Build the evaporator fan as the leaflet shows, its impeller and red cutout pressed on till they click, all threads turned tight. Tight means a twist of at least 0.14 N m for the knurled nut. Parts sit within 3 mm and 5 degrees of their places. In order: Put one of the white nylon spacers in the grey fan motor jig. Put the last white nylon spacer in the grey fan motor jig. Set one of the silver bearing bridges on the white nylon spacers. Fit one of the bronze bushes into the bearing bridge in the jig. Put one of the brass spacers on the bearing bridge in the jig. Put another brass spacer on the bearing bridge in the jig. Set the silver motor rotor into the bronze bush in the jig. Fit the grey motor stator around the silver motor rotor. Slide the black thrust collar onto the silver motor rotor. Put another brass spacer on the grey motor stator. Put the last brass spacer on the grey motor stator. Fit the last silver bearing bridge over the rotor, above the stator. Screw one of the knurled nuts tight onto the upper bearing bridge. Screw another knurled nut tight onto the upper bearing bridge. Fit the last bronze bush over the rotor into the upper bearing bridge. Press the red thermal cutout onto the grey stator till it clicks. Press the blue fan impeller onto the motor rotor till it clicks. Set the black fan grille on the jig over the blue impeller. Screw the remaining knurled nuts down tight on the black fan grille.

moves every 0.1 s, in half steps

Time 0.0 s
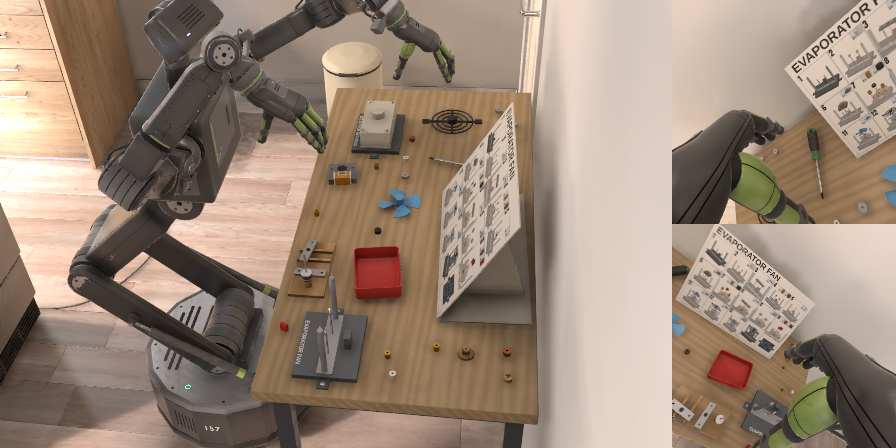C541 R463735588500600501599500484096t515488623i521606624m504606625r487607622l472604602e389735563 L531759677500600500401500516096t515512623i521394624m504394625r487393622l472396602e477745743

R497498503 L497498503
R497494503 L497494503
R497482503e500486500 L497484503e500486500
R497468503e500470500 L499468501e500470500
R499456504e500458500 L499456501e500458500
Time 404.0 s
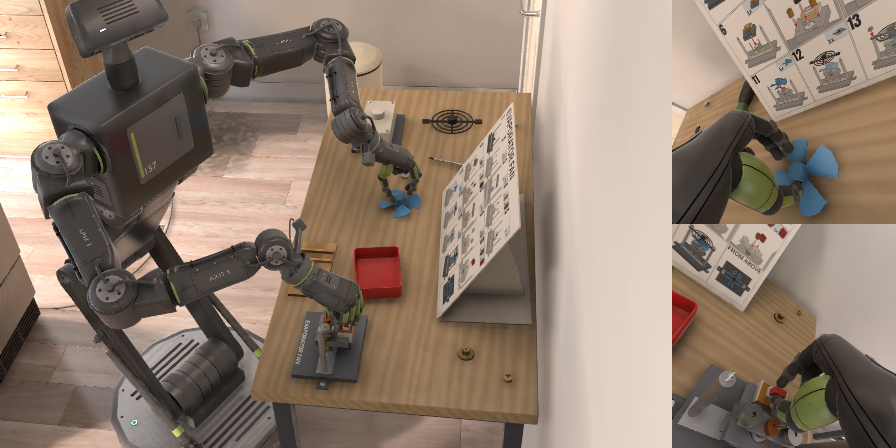C541 R485810540509600497598491480003t515535623i516561625m507545563r490543556l478541551e383771523 L516820650500600500402500480034t515478625i524428626m506429625r490460566l479461559e477757720

L497512500
L499526499
L499526499
L499516499
L496506499
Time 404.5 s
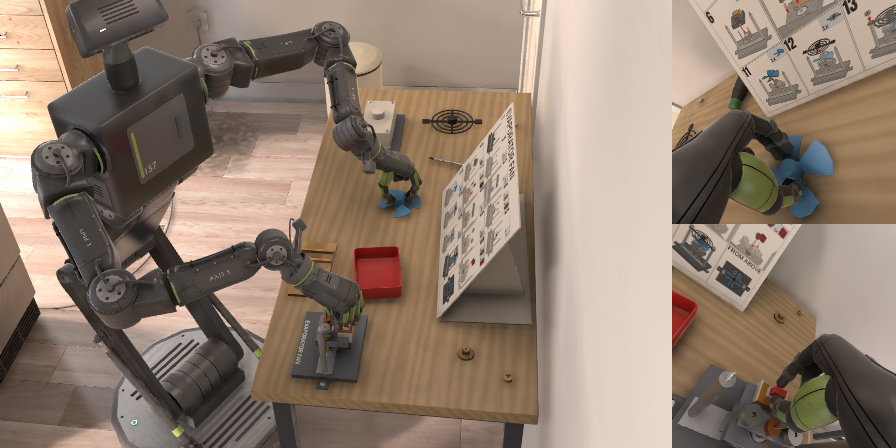C541 R485810540509600497598491480003t515535623i516561625m507545563r490543556l478541551e383771523 L516825650500600500402500480034t515478625i524428626m506429625r490460566l479461559e477758720

L496500499500500500500
hold
Lt500492500i500506500m500505500
hold
Lt500493499i500506499
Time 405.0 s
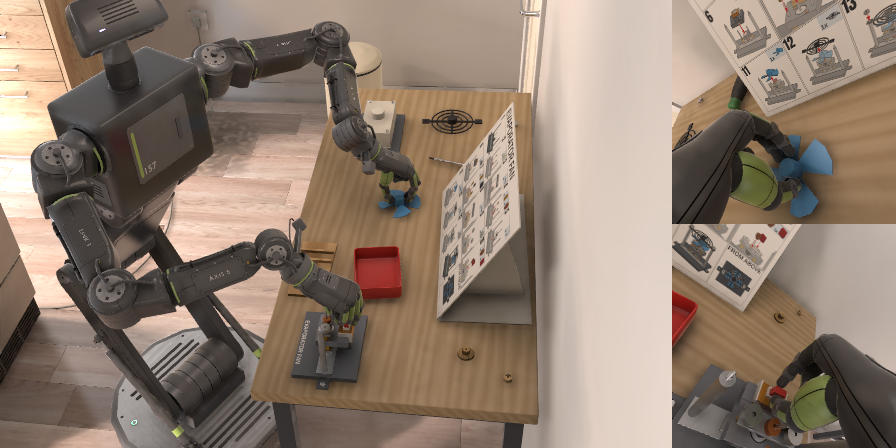C541 R485810540509600497598491480003t515535623i516561625m507545563r490543556l478541551e383771523 L516825650500600500402500480023t515472625i524434626m506433625r490460566l479461559e477758719

Lt500494499i500506499m500505500
Li500505500m500505500
Lt500497500m500505500
Lt500502500i499498500m500502500
L497496500t501495499i499502499m500502499
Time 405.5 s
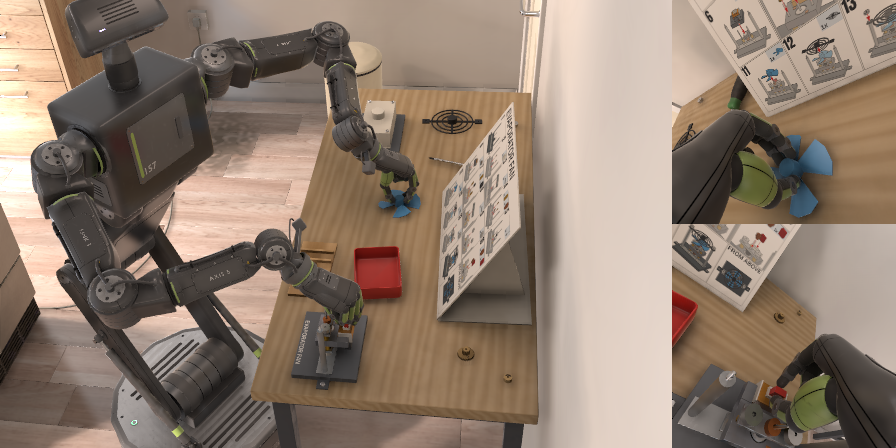C541 R485810540509600497598491480003t515535623i516561625m507545563r490543556l478541551e383771523 L516825650500600500402500480017t515469625i524437626m506437626r490460566l479461559e477758719

Lt501489497i499505499m500504498r500500497l500500498
Lt501488497i499505499
Li499506498m500505498r500500497l501500497
Li499506498r500500497
Lt501489497l501499498
Lm500505498r500500497l500500498
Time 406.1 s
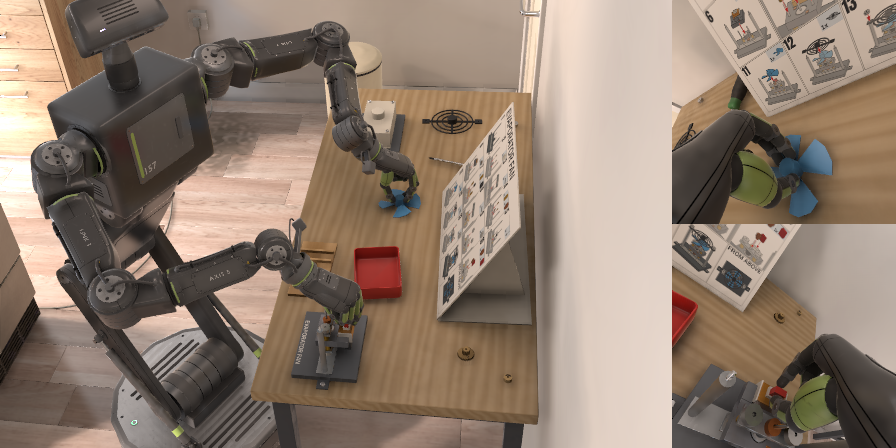C541 R485810540509600497598491480003t515535623i516561625m507545563r490543556l478541551e383771523 L516825650500600500402500480014t515467624i524438625m506438625r490460561l479460556e477758720

Rm500500501r500500501 Lr500500497l500500498
R496494499 L499494499t501488496i499506498m500506498l500500498
R496472499 L497474497r500499498l500499498
R496448499500498500500 L495450493t501487496r500499498l500499498
R490428491500490500500m500500502r500499502l500499501 L489440474500504500500i499507498l500499498
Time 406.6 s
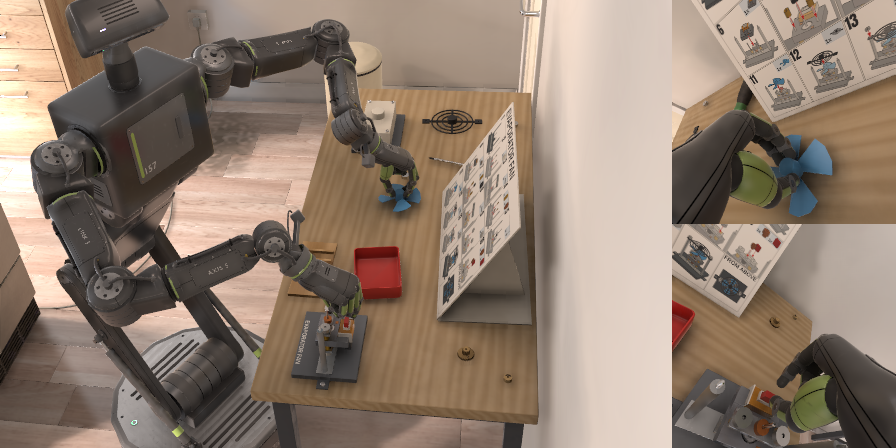C541 R485804540509600497598491481003t515535623i516561625m507545564r490543557l478542551e383769522 L516820649500600500402500480014t515467624i524438625m506438625r490459558l479459553e477757720

R478420483500482500500t500499501m500498504r500498504l501497503 L481442450500510500500r500499499
R451424477500478500500m500499503r500499504l500498505 L476444426500514500500l500499499e530496449
R425442475500478500500t500499501m500498505r500499504l500499503 L471444413500516500500t502487496m500507497r499499499e535492435
R412474463500484500500m500498504r500500504l500500502 L469444409500516500500t502486496r499499499e535492429
R412504451m500499504l501500502 L471446411500516500500r499498499
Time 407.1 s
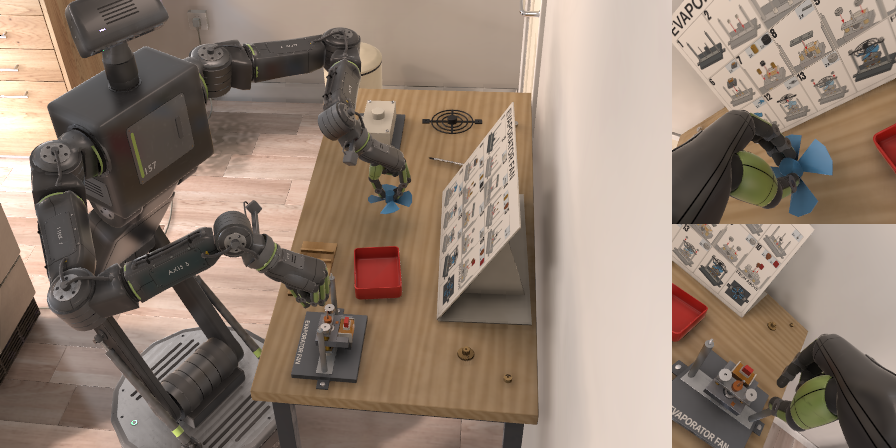C541 R468789532509600498600490498003t515533624i516561625m507542570r490541563l478539556e370762515 L509804628500600500400500494014t515467624i524438625m507438625r490458556l478458551e484755706

R418528444501502501500 L472446412500516500500i499508498
R427540441501504501500m500501502r500500502l500500502 L472446412500516500500m499507497
R433544443500506500500l500500502 L471446411500516500500
R438538449m499501502 L471446411500516500500e516476417
R453528462500504500500r500499501 L471446413500516500500
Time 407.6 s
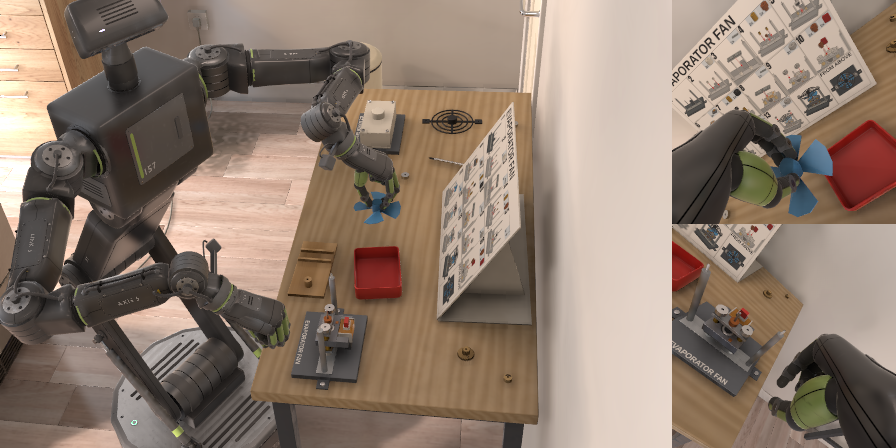C541 R450799517509600498599490494004t515533624i516561625m506543573r490541565l479539559e348765511 L501790604499600500400499509014t515467624i524438625m506438625r490457556l478458551e490752684

R468518476l500500501 L471444413500516500500
R483508489m500501501 L472446412497516500500
R494502497 L472450412497516500500
L471460411500516500500
L469472406500514500500e482478413
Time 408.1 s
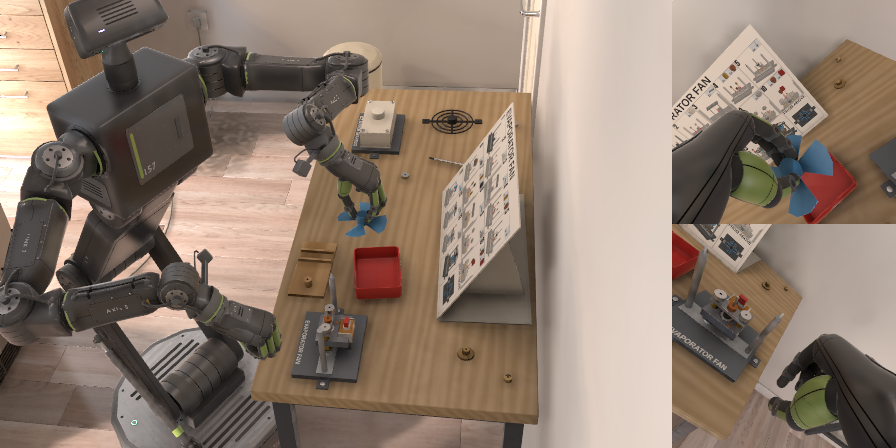C541 R447802514509600499599491494004t515533624i516561625m506544574r490540566l478539560e343766511 L494778582499600501403499522014t515467624i524438625m506438625r490457556l478458551e489746661

L466492404499512499500e477486413
L464512407499510499500e472498418
L464524407497508500500
L464526407497508500500
L464528410499508499500
